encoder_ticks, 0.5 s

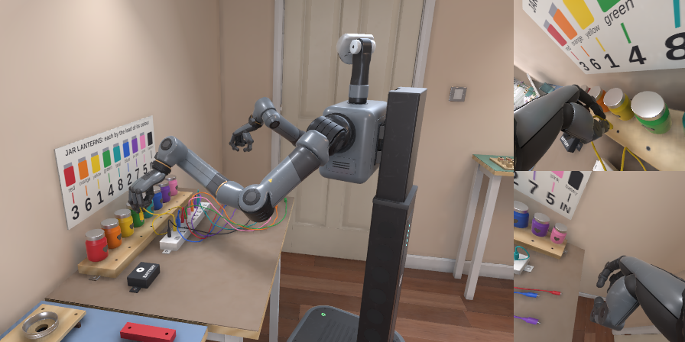R joints 46 26 -44 120 22 -109 66, 535 -23 207, 0 0 -100, 100 -6 0, 8, tips 17 29 107, 25 63 109, 6 44 75, -13 40 66. L joints 23 44 -9 91 7 -101 78, 584 502 124, 2 5 -100, -28 -96 -5, 0, tips 24 -41 122, 25 -59 123, 6 -35 75, -12 -33 68. Torso joints 633. Base. Camera -283 1255 617, 48 -82 -31, -86 -50 1
2570,2348,1549,3411,2298,804,2802,8,17,29,107,25,63,109,6,44,75,-13,40,66,2309,2550,1948,3085,2125,898,2940,0,24,-41,122,25,-59,123,6,-35,75,-12,-33,68,633,0,0,2048

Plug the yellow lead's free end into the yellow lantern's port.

2572,2348,1550,3410,2299,803,2802,8,18,29,107,25,63,108,6,44,75,-13,40,66,2284,2547,1950,3070,2119,937,2945,0,25,-48,120,25,-54,121,6,-35,75,-13,-33,68,633,0,0,2048
